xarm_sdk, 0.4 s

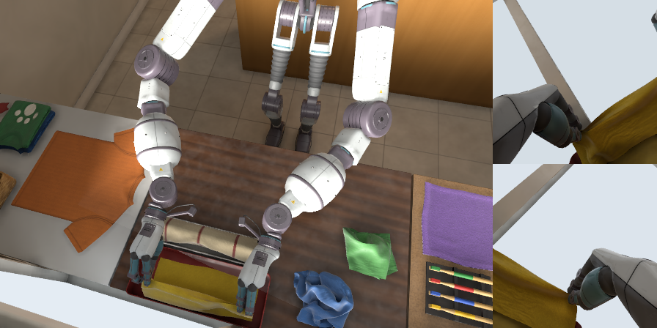R 1094 -247 894, 77 0 -64, 64 0 77, 0, tips 21 47 154, 30 61 154, 6 58 153. L 1090 46 885, 77 -4 -63, -63 4 -77, 0, tips 20 -46 154, 30 -62 155, 4 -60 154. Base. Camera 1102 118 1812, -42 -17 -89, -26 96 -7
right.set_servo_cartesian([1094.3, -246.8, 893.5, 129.7, 0.0, 90.2])
right.set_gripper_position(0)
right.move_thumb(21.0, 47.5, 154.4)
right.move_index(30.5, 60.8, 154.3)
right.move_middle(6.0, 58.3, 153.4)
left.set_servo_cartesian([1089.8, 45.6, 884.9, -129.4, 0.3, -93.2])
left.set_gripper_position(0)
left.move_thumb(20.1, -45.8, 154.2)
left.move_index(29.9, -62.0, 154.7)
left.move_middle(4.4, -59.6, 154.1)
base.move(0.0, 0.0, 0.0)

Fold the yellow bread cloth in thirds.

right.set_servo_cartesian([1071.1, -245.7, 879.9, 135.2, -0.1, 90.1])
right.move_thumb(25.2, 81.7, 139.7)
right.move_index(28.2, 41.6, 145.2)
right.move_middle(6.7, 51.2, 149.2)
left.set_servo_cartesian([1066.7, 46.7, 874.1, -134.7, 0.6, -93.3])
left.move_thumb(25.4, -79.5, 140.3)
left.move_index(28.3, -41.4, 145.8)
left.move_middle(6.4, -51.2, 149.4)
